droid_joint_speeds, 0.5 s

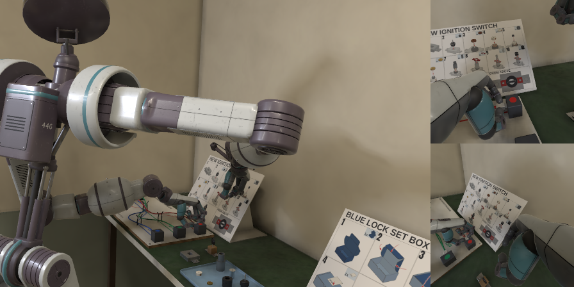R joints 90 96 -97 131 59 -40 62, 483 -389 1005, -3 32 -95, 99 -13 -8, 9, tips 24 37 133, 26 79 135, 9 54 93. L joints 33 11 -47 101 23 -51 31, 578 -217 829, -4 -47 -88, -88 43 -19, 0, tips 20 -45 132, 27 -74 134, 9 -56 79. Torso joints 540. Base. Camera -975 -980 1481, 90 41 -17, 42 -91 6

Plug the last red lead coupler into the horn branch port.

[0.00, 0.00, 0.00, 0.00, 0.00, 0.00, 0.00, 0.92, 0.000, 0.000, 0.000, 0.000, 0.000, 0.000, 0.000, 0.000, 0.000, 0.09, 0.02, -0.05, -0.04, 0.15, -0.05, -0.10, 1.00, 0.000, 0.000, 0.000, 0.000, 0.000, 0.000, 0.000, 0.000, 0.000, 0.000, 0.000, 0.000, -0.002]
